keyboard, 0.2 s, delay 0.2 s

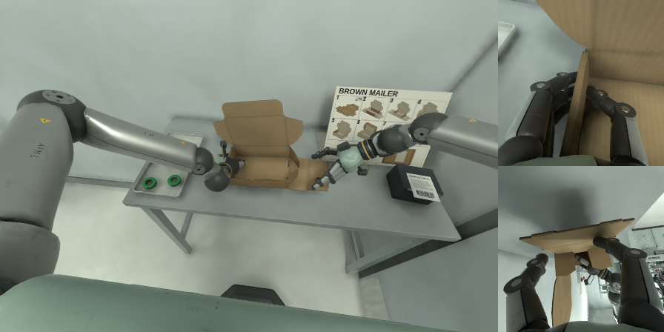R 231 519 406, -70 71 11, -18 -3 -98, 115, tips 0 -63 145, 23 27 147, 0 70 149, -23 91 138. L -70 589 505, 10 59 80, 99 -6 -8, 6, tips 0 16 144, 23 -8 146, 0 -8 145, -23 -5 143. Base. Camera 619, 0 78 63, 100 0 0

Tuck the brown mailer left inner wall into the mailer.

R> d1 r1 s2 x1 L> d1 r1 s2 x6 index 0 -1 0 middle 0 1 0 ring 0 1 0
